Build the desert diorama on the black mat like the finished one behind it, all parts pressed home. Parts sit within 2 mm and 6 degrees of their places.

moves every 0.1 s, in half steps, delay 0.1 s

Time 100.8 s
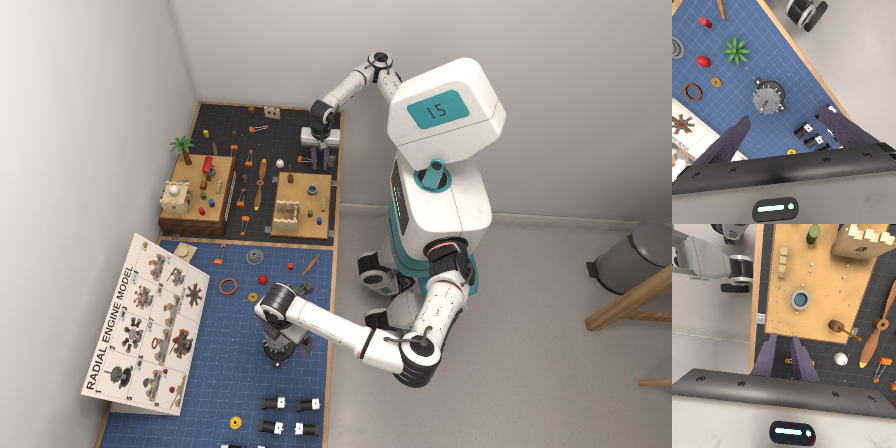C558 R497810503500600500400500505027e546744560 L477782329500600501584501446128e548716303

L508522414498476500500e524528476
L505524434498482500500e517518485
L503520456498488500500
L502514474500492500500
L501506490500496500500
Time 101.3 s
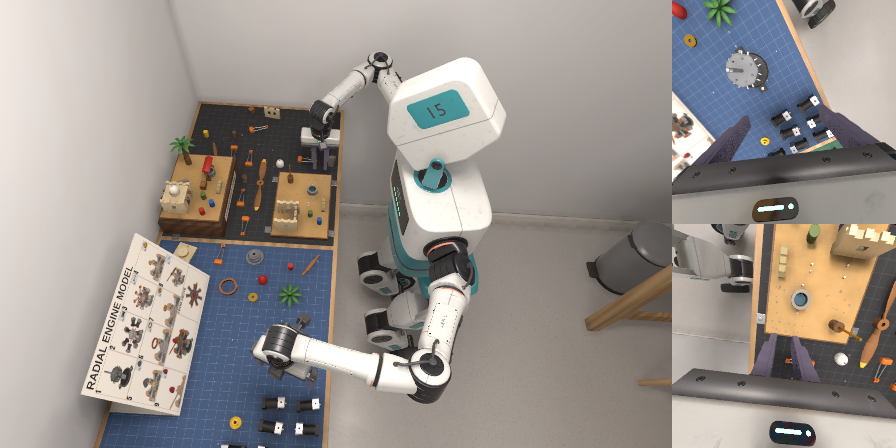C558 R497810503500600500400500505027e546744560 L479787314500600500592500460128e552721299

L500502498
hold
hold
B504500498
B515500492
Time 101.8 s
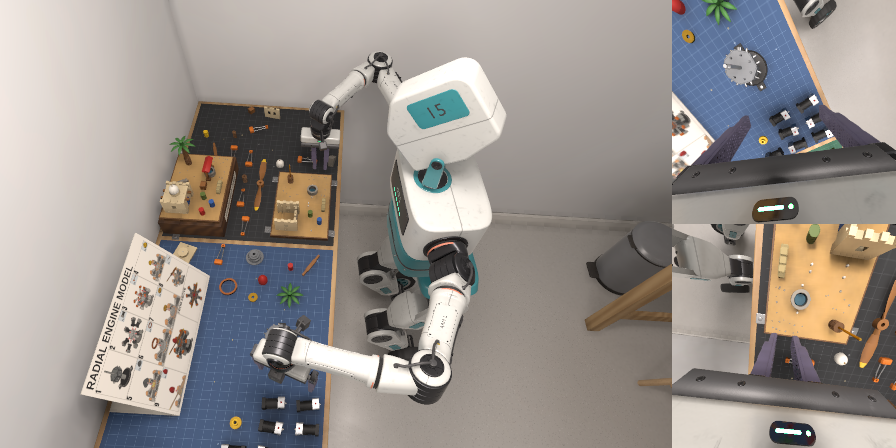C558 R497810503500600500400500505027e545744560 L478787313500600500592500461128e552722299

B531500483
B545499476
B553499472
R500502502 L498502502 B554498471
B550498472
